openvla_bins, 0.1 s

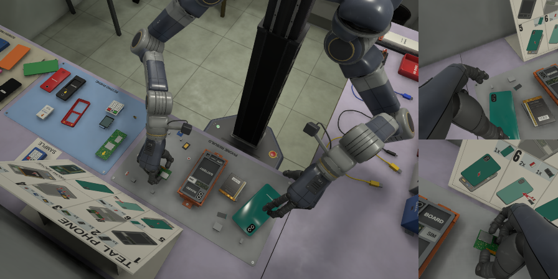R -143 109 902, 19 59 78, -49 75 -44, 18, tips 17 22 106, 17 67 108, 7 43 68, -10 41 61, -22 40 55. L 181 136 752, -39 26 88, 50 -74 44, 96, tips 15 12 123, 23 -106 124, 6 -106 125, -10 -40 66, -22 -39 60. Base. Camera 880, 5 -48 -87

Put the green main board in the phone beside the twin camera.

144 135 122 128 128 128 44 128 128 128 128 128 128 128 128 128 128 128 128 128 128 128 128 128 128 128 128 128 255 128 128 128 128 128 128 128 128 128 128 128 128 128 128 128 128 128 128
